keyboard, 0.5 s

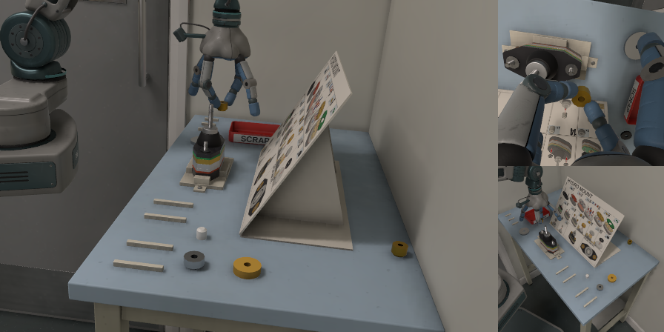R -38 281 1091, 0 100 1, 68 -1 73, 19, tips 0 -19 157, 97 0 156, 0 19 157, -97 0 156. Base. Camera 430, 3 37 93, 100 -7 0

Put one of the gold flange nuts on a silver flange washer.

> a1 f20 s10 e1 x15
